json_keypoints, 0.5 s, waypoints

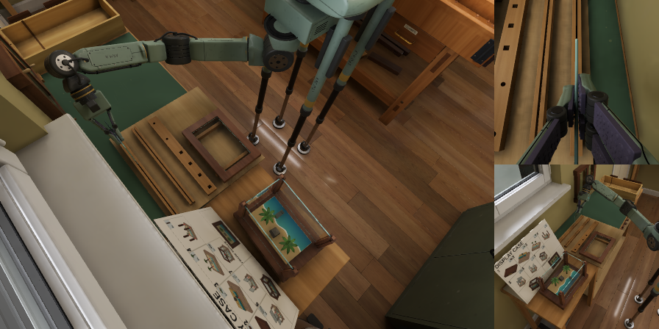R 847 -78 119, -1 64 -77, 100 2 0, 3. Base. Camera 833 483 894, -30 -27 -91, -77 64 7
{"arm": {"points": [848.5, -155.6, 210.7, 836.0, -78.6, 118.8, 858.5, -78.3, 118.8]}, "base": [0.0, 0.0, 0.000]}

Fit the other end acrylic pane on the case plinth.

{"arm": {"points": [847.5, -154.0, 235.4, 836.2, -77.0, 143.4, 856.3, -76.7, 143.4]}, "base": [0.0, 0.2, 0.000]}
